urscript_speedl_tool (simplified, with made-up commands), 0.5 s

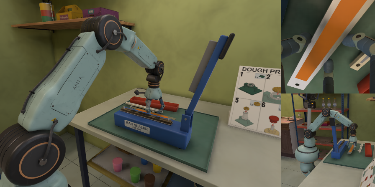R 71 374 763, -1 100 -1, 51 1 86, 51, tips 0 -36 147, 28 17 146, -27 16 146. Base. Camera 423, 0 33 95, 100 -1 0

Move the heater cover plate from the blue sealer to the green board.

speedl(in_tool([0.000, 0.001, 0.027, -0.01, -0.01, 0.02]), a=5)
rq_move(190)
set_thumb([0.000, -0.010, 0.003])
set_index([0.004, 0.007, 0.002])
set_middle([-0.007, 0.007, 0.003])
set_base([0.000, 0.000, 0.000])
